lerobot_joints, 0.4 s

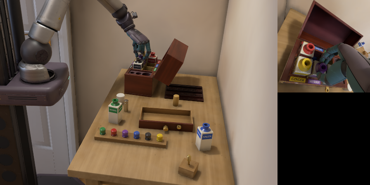R joints -39 31 14 97 -54 58 112, 470 307 145, 2 2 -100, 87 -49 1, 29, tips 15 25 124, 24 68 126, 7 68 126, -10 40 65, -22 40 57. Torso joints 665. Base. Camera 443 -1122 667, 1 89 -45, 100 0 3
{"j1.pos": -38.8, "j2.pos": 30.9, "j3.pos": 13.5, "j4.pos": 96.7, "j5.pos": -54.1, "j6.pos": 57.9, "j7.pos": 112.1, "grip.pos": 30, "thumb_x.pos": 14.7, "thumb_y.pos": 24.7, "thumb_z.pos": 124.2, "index_x.pos": 23.6, "index_y.pos": 68.2, "index_z.pos": 125.8, "middle_x.pos": 6.5, "middle_y.pos": 68.5, "middle_z.pos": 125.5, "ring_x.pos": -10.1, "ring_y.pos": 40.4, "ring_z.pos": 64.6, "little_x.pos": -21.9, "little_y.pos": 40.4, "little_z.pos": 57.3, "t1.pos": 664.8, "forward.pos": 0.0, "left.pos": 0.0, "turn_left.pos": 0.0}

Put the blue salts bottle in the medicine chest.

{"j1.pos": -38.5, "j2.pos": 29.7, "j3.pos": 13.8, "j4.pos": 96.4, "j5.pos": -53.3, "j6.pos": 58.8, "j7.pos": 110.7, "grip.pos": 47, "thumb_x.pos": 14.7, "thumb_y.pos": 14.8, "thumb_z.pos": 124.2, "index_x.pos": 23.6, "index_y.pos": 79.2, "index_z.pos": 125.8, "middle_x.pos": 6.5, "middle_y.pos": 78.5, "middle_z.pos": 125.5, "ring_x.pos": -10.2, "ring_y.pos": 40.5, "ring_z.pos": 65.2, "little_x.pos": -20.9, "little_y.pos": 39.8, "little_z.pos": 59.5, "t1.pos": 664.8, "forward.pos": 0.1, "left.pos": 0.0, "turn_left.pos": 0.0}
